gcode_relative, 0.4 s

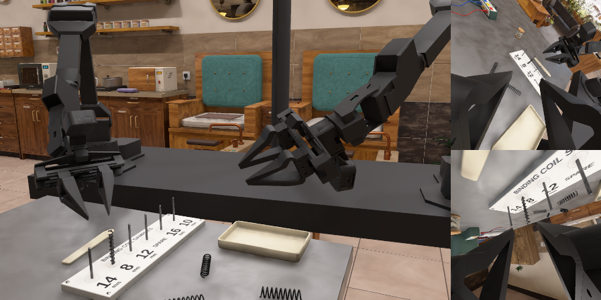R 459 -179 91, 49 68 -55, -81 59 0, 33. L 440 81 171, 31 -82 -48, -80 -50 33, 39. Camera 993 227 333, -93 -31 -22, -31 95 -1

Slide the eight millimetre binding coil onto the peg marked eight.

T1 G91 G1 X-13.3 Y-19.7 Z28.1 A0.3 B-0.2 C-0.1 S39.4
